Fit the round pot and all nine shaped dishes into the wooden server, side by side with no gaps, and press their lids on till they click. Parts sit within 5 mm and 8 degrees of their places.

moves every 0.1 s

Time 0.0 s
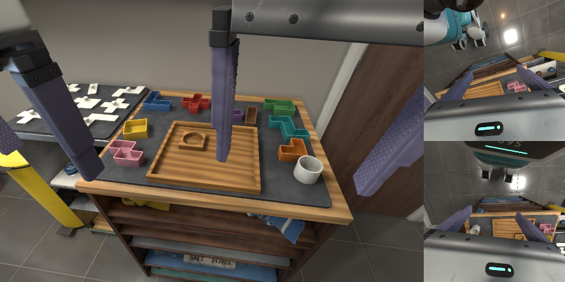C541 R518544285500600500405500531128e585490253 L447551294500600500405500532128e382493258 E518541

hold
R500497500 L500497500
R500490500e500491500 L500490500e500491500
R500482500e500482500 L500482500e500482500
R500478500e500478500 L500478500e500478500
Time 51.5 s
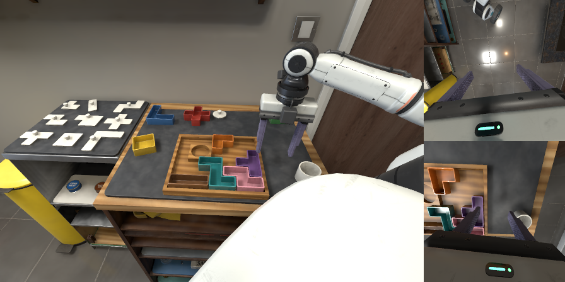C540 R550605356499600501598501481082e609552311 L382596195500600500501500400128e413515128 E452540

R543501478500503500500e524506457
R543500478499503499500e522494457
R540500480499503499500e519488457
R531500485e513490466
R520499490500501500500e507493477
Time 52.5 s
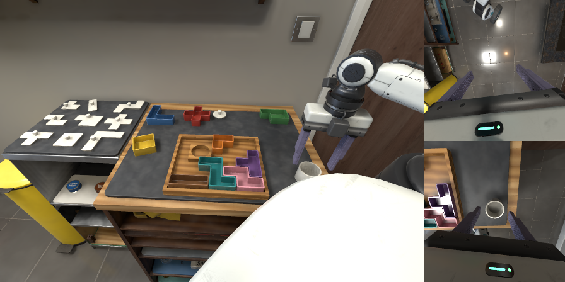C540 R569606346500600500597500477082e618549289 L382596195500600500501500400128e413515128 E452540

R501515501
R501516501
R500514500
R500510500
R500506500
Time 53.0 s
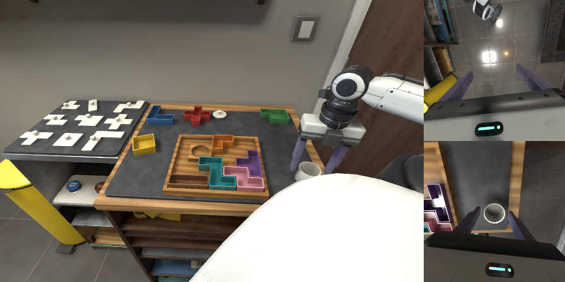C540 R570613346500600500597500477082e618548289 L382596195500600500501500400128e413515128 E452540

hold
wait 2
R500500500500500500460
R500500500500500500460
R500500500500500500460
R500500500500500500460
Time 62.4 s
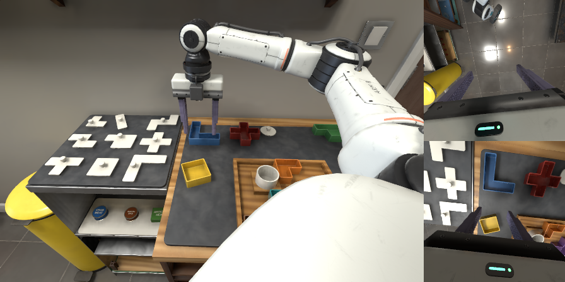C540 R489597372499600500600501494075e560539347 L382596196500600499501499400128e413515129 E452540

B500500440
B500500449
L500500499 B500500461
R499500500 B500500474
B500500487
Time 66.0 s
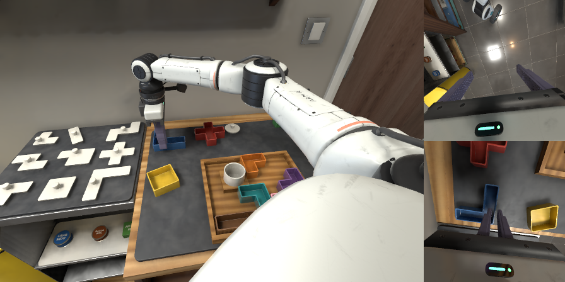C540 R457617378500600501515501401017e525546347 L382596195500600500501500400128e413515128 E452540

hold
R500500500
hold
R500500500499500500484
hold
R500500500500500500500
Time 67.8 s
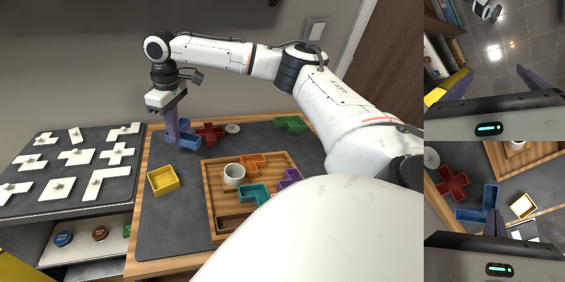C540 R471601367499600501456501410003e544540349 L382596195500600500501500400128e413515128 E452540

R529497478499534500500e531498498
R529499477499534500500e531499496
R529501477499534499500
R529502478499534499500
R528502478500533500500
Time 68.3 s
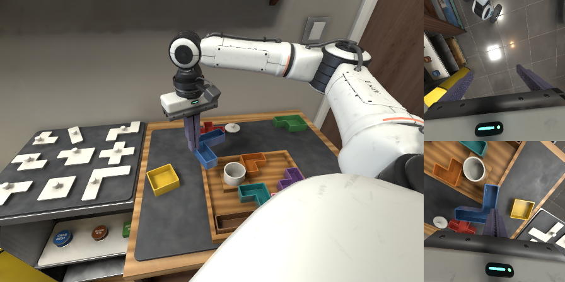C540 R487600355500600501411500455003e562539346 L382595195500600500501500400128e413515128 E452540

R526504479500530500500
R517509487499520500500
R507514495499508499500
R502510499499502499500
hold
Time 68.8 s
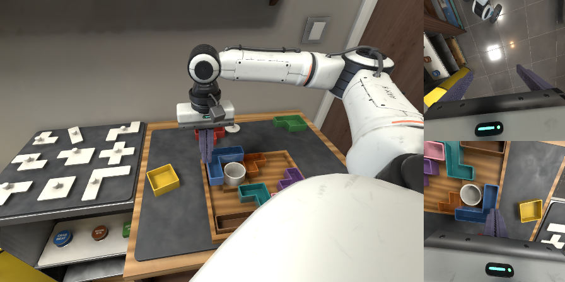C540 R495604349500600500401500485003e570541344 L382595195500600500501500400128e413515128 E452540

hold
R500500500
hold
R500503500
R499506500
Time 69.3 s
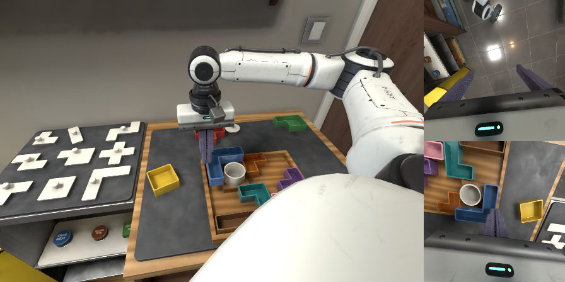C540 R495606349500600500401500485003e570541344 L382595195500600500501500400128e413515128 E452540

R499507500
R500507500
R500509500
R500512500
R500513500
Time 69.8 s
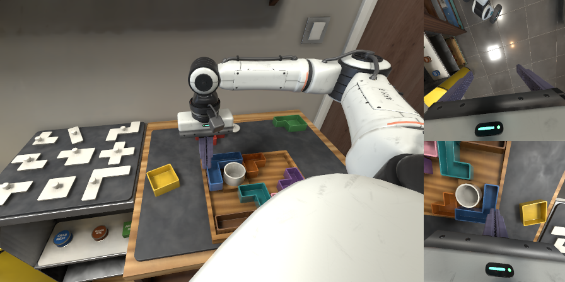C540 R495611349500600500401500485003e570543344 L382595195500600500501500400128e413515128 E452540

R500512500
R500508500
R500504500
R500501500
hold
R500500500
hold
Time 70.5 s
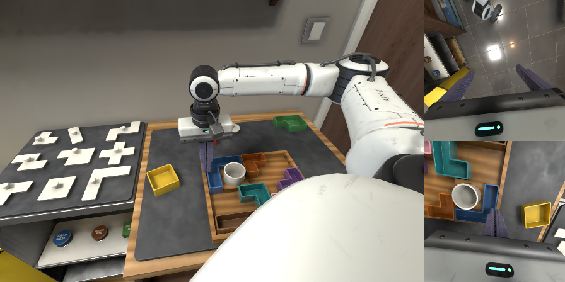C540 R495614349500600500401500485003e570544344 L382595195500600500501500400128e413515128 E452540

R500500500501500500512
hold
R500500500500500500500
hold
hold
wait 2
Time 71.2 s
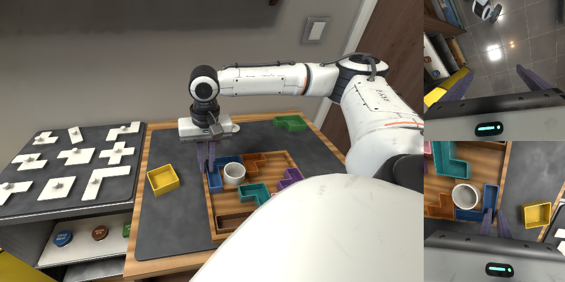C540 R495614349500600501401500485015e570544344 L382595195500600500501500400128e413515128 E452540

hold
R500489500
R501479504
R502478521e501492499
R503484539e497493501
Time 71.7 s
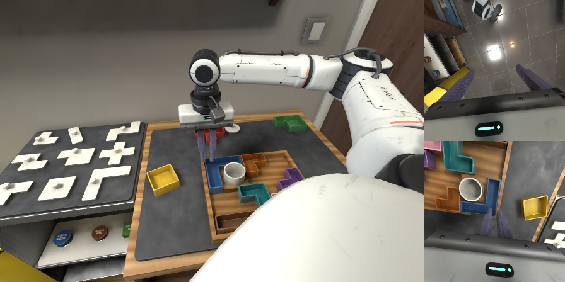C540 R495607356500600501401500485015e570542344 L382596195500600500501500400128e413515128 E452540

R503490548e494496502
R503495550
R504498551
R504500552
R504502552
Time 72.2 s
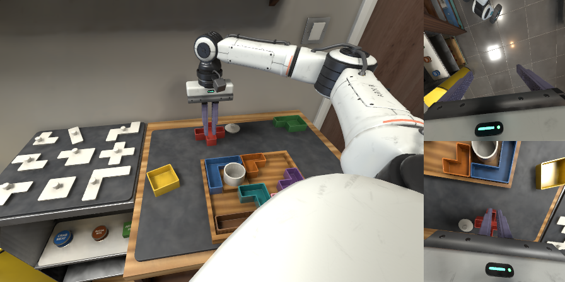C540 R497605384500600500401500485015e564541346 L382596195500600500501500400128e413515128 E452540

R504503552
R504505551501500500500
R503507548
R502510535
R501510521
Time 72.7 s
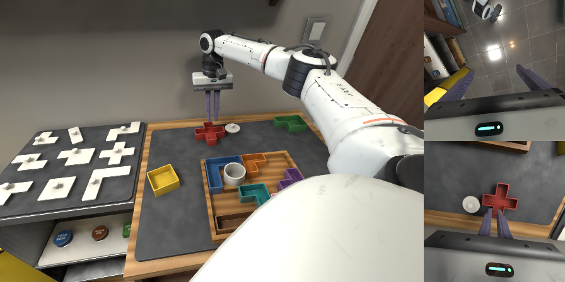C540 R499608407500600499401500485015e548542349 L382596195500600500501500400128e413515128 E452540

R501506510
hold
R500501501
hold
hold
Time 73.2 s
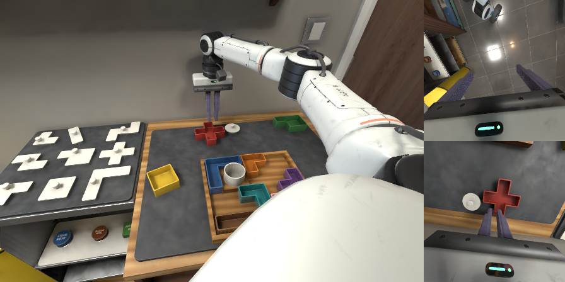C540 R499609408500600500401500485015e545543349 L382596195500600500501500400128e413515128 E452540

hold
hold
R500508500
R500515501
R500515501e498503501
R500512500e499501501
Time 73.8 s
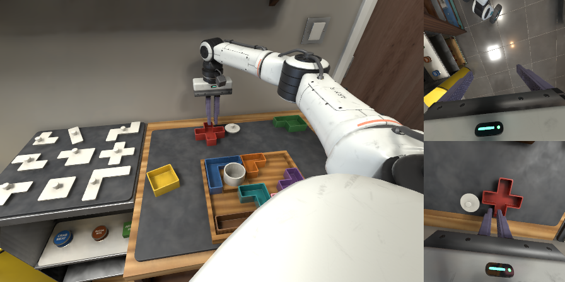C540 R499614408500600500401500485015e545545349 L382596195500600500501500400128e413515128 E452540

R500508500500500500500
R500505500
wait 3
R500500500500500500486
hold
hold
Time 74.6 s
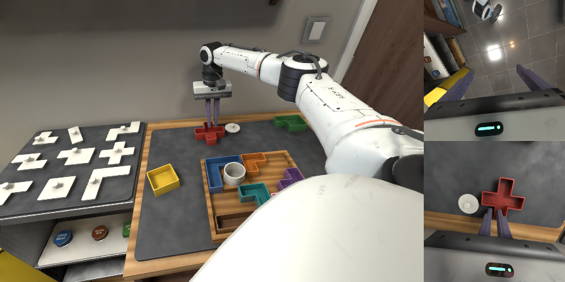C540 R499616409500600500401500485015e545545349 L382595195500600500501500400128e413515128 E452540

hold
hold
hold
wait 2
R500490500
R501479498
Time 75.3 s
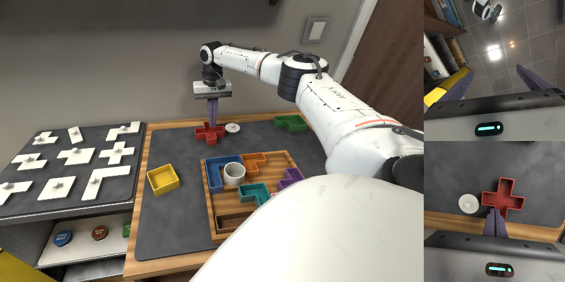C540 R499614408500600500401500485003e546543349 L382595195500600500501500400128e413515128 E452540

R508469489
R516466479
R522472470
R526482464
R528491462
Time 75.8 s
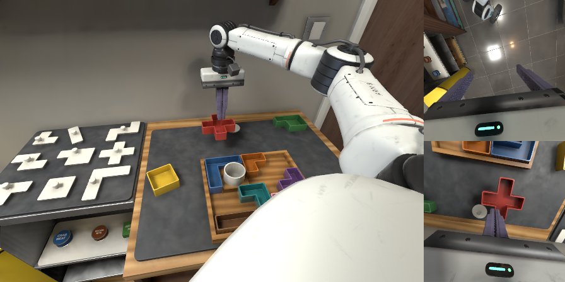C540 R508600396500600502401500485003e564540346 L382595195500600500501500400128e413515128 E452540

R529496461
R529498460
R529500460
R529500460
R529500460
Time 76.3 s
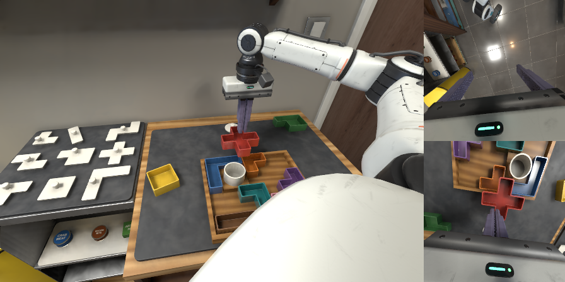C540 R524599375500600502401500485003e588542335 L382595195500600500501500400128e413515128 E452540

R529501460
R528501461
R528502461e529506469 Le500500499
R526505464e526508469
R517510477
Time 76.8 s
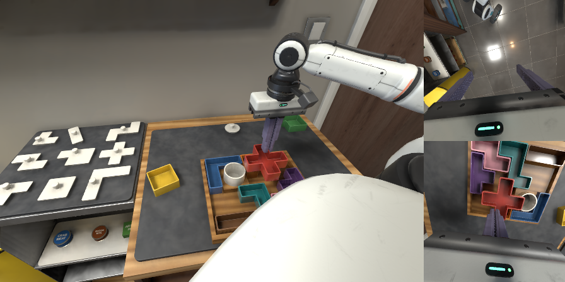C540 R540601354500600502401500485003e605545318 L382596195500600500501500400128e413515128 E452540

R507514491
R501509498
hold
hold
R500503500
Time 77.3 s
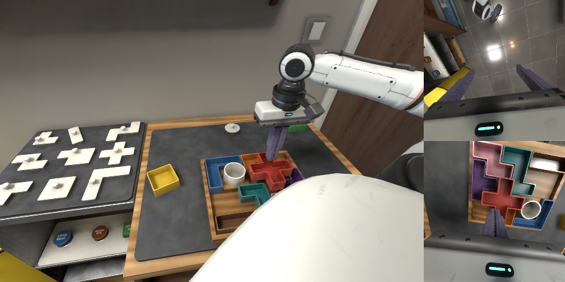C540 R541605351500600500401500485003e607546315 L382596195500600500501500400128e413515128 E452540

R500507501
R500507501
R500507500
R500510500
R500512500
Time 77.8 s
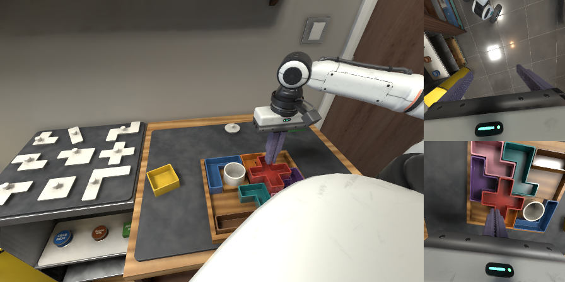C540 R541609352500600500401500485003e607545315 L382596195500600500501500400128e413515128 E452540

R500512500
R500511500
R500508500
R500505500
hold
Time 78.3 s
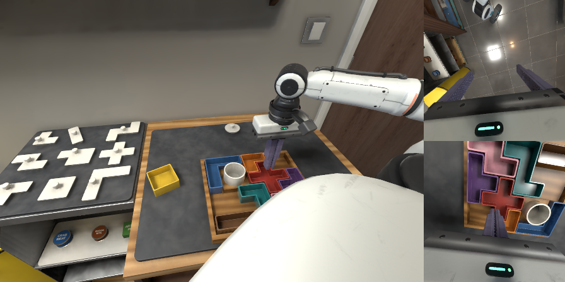C540 R541615352500600500401500485003e607545315 L382595195500600500501500400128e413515128 E452540

hold
R500500500500500500512
hold
hold
hold
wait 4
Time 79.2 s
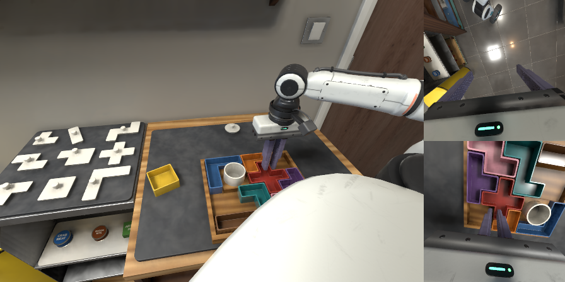C540 R541615352500600500401500485015e607545315 L382596195500600500501500400128e413515128 E452540

R500489500
R497479499500499500500
R480478498500497500500
R461483497500494500500
R451490497500493500500
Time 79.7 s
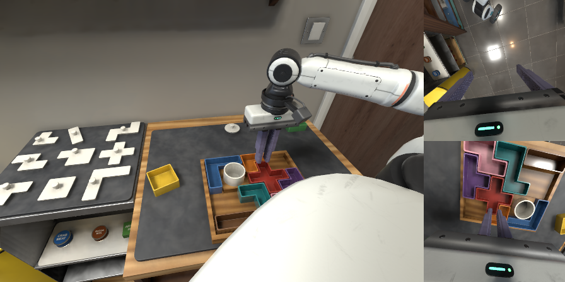C540 R532606351500600501402500480015e602544322 L382595195500600500501500400128e413515128 E452540

R449495497499493500500
R449498497499493500500
R448500497500492500500
R448501497500492501500e455493527 Le500499500
R449500497500493501500
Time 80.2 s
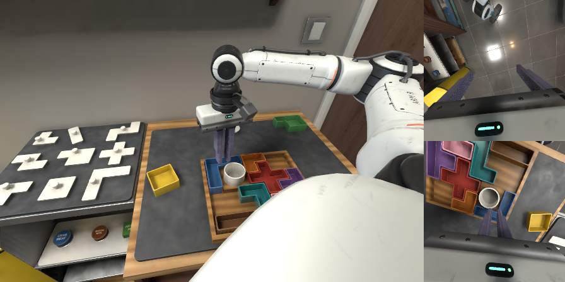C540 R504605349501600499406501466015e578542340 L382596195500600500501500400128e413515128 E452540

R449500497501493501500
R449502496500492501500
R450504497500492501500
R453507497500493501500
R466509498501495501500
